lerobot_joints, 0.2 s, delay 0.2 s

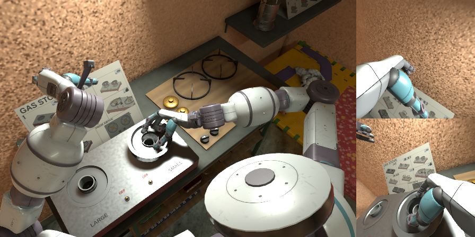R joints 119 50 -85 133 -130 37 -70, 604 87 127, -15 81 -56, 98 18 0, 43, tips 24 14 154, 22 100 155, 9 56 78. L joints 113 51 -33 124 42 -107 109, 738 280 412, 70 -38 -61, -55 -83 -11, 119, tips 21 13 152, 30 -130 154, 6 -130 154. Torso joints 292. Camera 64 254 1013, 52 -27 -81, -44 -90 2
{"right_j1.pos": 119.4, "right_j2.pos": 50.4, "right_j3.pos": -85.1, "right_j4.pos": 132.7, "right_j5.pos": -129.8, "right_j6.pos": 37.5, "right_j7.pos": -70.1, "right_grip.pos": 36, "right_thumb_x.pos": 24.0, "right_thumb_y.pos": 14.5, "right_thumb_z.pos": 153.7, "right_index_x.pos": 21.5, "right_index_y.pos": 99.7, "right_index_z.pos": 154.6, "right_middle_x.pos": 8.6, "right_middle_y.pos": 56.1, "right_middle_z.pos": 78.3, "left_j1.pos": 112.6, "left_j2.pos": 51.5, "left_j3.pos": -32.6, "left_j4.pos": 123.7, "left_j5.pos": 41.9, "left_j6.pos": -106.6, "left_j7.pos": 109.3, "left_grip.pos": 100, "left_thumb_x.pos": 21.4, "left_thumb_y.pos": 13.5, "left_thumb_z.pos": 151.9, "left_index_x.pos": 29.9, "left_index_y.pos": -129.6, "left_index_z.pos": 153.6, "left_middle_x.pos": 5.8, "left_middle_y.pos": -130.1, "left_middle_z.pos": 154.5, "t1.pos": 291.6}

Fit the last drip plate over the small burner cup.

{"right_j1.pos": 117.3, "right_j2.pos": 49.6, "right_j3.pos": -85.0, "right_j4.pos": 132.7, "right_j5.pos": -133.2, "right_j6.pos": 37.9, "right_j7.pos": -68.5, "right_grip.pos": 23, "right_thumb_x.pos": 25.2, "right_thumb_y.pos": 29.5, "right_thumb_z.pos": 152.6, "right_index_x.pos": 23.1, "right_index_y.pos": 85.5, "right_index_z.pos": 153.5, "right_middle_x.pos": 8.7, "right_middle_y.pos": 56.1, "right_middle_z.pos": 78.2, "left_j1.pos": 112.5, "left_j2.pos": 51.6, "left_j3.pos": -32.4, "left_j4.pos": 123.8, "left_j5.pos": 42.0, "left_j6.pos": -106.4, "left_j7.pos": 109.3, "left_grip.pos": 100, "left_thumb_x.pos": 21.3, "left_thumb_y.pos": 13.5, "left_thumb_z.pos": 151.9, "left_index_x.pos": 29.9, "left_index_y.pos": -129.5, "left_index_z.pos": 153.6, "left_middle_x.pos": 5.8, "left_middle_y.pos": -130.1, "left_middle_z.pos": 154.5, "t1.pos": 291.2}
